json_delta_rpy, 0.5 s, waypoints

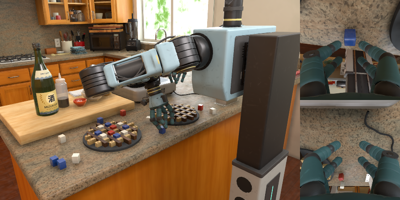R 534 -235 120, -1 0 -100, 3 -100 0, 34, tips 19 -25 131, 19 25 131, -19 25 131, -19 -25 131. L 244 141 46, -37 -7 -92, 20 -98 0, 31, tips 19 24 131, 19 -24 131, -19 -24 131, -19 24 131. Base. Camera -426 784 469, 73 -61 -32, -65 -76 -2

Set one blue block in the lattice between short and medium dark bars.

{"right": {"position": {"x": 0.1, "y": 0.4, "z": 0.1}, "thumb": {"thumb_x": 0.0, "thumb_y": -0.3, "thumb_z": -0.5}, "index": {"index_x": 0.0, "index_y": 0.1, "index_z": -0.1}, "middle": {"middle_x": 0.0, "middle_y": -0.7, "middle_z": -0.6}, "ring": {"ring_x": 0.0, "ring_y": -0.3, "ring_z": -0.2}}, "left": {"position": {"x": -0.3, "y": 0.6, "z": -10.4}, "rotation": {"roll": -0.3, "pitch": -0.3, "yaw": -0.9}, "index": {"index_x": 0.0, "index_y": 0.1, "index_z": 0.1}, "middle": {"middle_x": 0.0, "middle_y": 0.1, "middle_z": 0.1}, "ring": {"ring_x": 0.0, "ring_y": 0.1, "ring_z": -0.1}}, "base": {"forward": 0.2, "left": 0.2, "turn_left": 0.0}}
